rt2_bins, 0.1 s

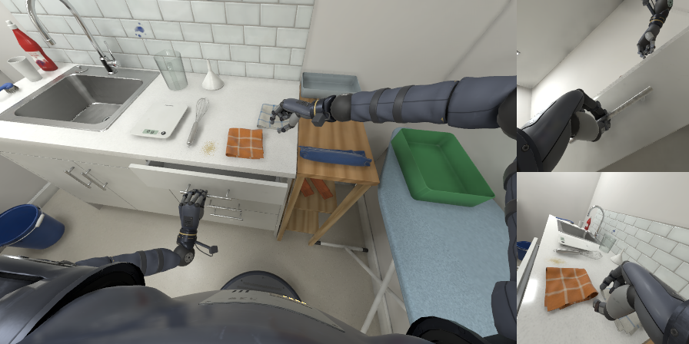R 625 22 1002, 3 48 -88, 53 73 42, 12, tips 15 28 124, 15 66 125, 7 43 74, -10 40 66, -21 39 59. L 427 270 802, 98 -1 -21, -21 1 -98, 0, tips 17 -43 123, 22 -51 125, 8 -48 124, -12 -52 121, -27 -58 109. Base. Head 9 54. Camera 123 12 1420, 57 9 -81, 15 -99 0

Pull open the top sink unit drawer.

0 128 128 128 128 128 128 224 128 128 128 128 128 128 128 128 128 128 128 128 128 128 128 119 128 128 128 128 128 255 128 128 128 128 128 128 128 128 128 128 128 128 128 128 128 128 128 128 128 128
